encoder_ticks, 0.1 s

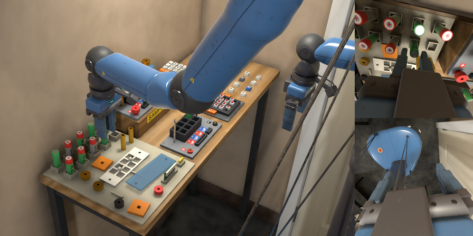R joints 1 -47 129 0 -82 -1, 151 -216 98, 0 0 -100, 0 -100 0, 94. L joints -10 23 63 0 -86 14, 560 134 72, 0 0 -100, 7 -100 0, 29. Torso joints 833. Base. Camera -169 864 876, 45 -67 -60, -82 -58 3
2054,1515,3516,2048,1113,2042,94,1939,2304,2767,2050,1074,2203,29,833,0,0,2048

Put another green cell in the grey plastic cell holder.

2055,1515,3516,2048,1113,2042,94,1939,2304,2767,2050,1074,2203,13,833,0,0,2048
